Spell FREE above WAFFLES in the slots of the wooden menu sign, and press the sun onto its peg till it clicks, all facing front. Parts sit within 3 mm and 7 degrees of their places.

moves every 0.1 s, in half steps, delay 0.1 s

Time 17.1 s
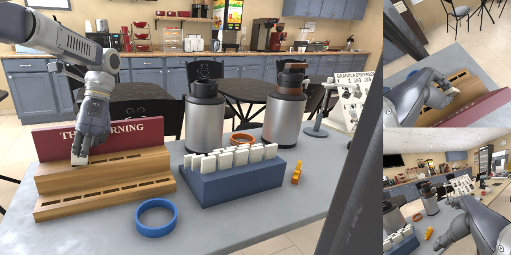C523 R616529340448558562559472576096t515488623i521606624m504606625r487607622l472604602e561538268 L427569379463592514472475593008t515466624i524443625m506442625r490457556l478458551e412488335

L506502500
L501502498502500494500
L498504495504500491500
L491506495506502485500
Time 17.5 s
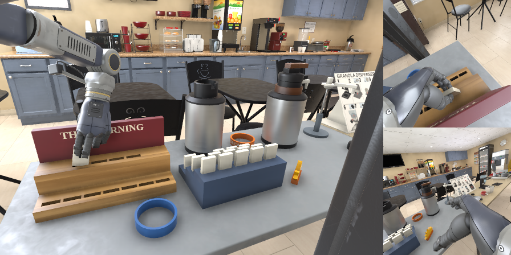C523 R616529340448558562559472576096t515488623i521606624m504606625r487607622l472604602e561538268 L427570379466593515471475592008t515466624i524443625m506442625r490457556l478458551e412489335

L488506493505502481500
L489506496503500482500
L492508499501500485500
L494510500498502493500
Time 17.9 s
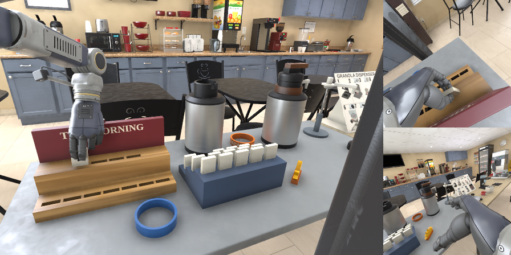C523 R616529340448558562559472576096t515488623i521606624m504606625r487607622l472604602e561538268 L425572379478596518469476592008t515466624i524443625m506442625r490457556l478458551e411490329

L498508499494502498500
L503502499496500499500
hold
L501500498
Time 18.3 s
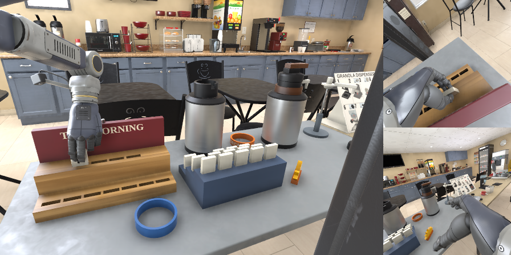C523 R616529340448558562559472576096t515488623i521606624m504606625r487607622l472604602e561538268 L425573379481597516469479593008t515466624i524443625m506442625r490457556l478458551e411491330

hold
Lt501493498i499505499
Lt500498500i500502500m500501500
L501502496502500501500t500501500i500499500m500499500
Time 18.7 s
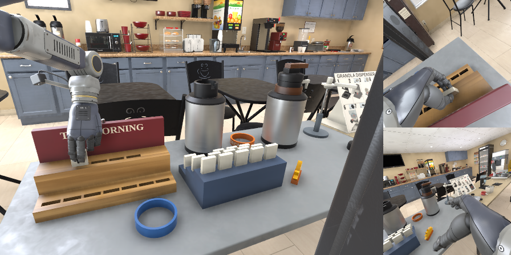C523 R616529340448558562559472576096t515488623i521606624m504606625r487607622l472604602e561538268 L425573379481597516469479593008t516466624i524443626m506442625r490457556l478458551e411491330

L502502494513500505500t500502500i500498500m500498500
L503498493524500509500t500503500i500496500m500496500e486490463
L502482494519500507500t500504500i500495500m500495500
L503462497t500508500i500490500m500491500r500502504l501502502
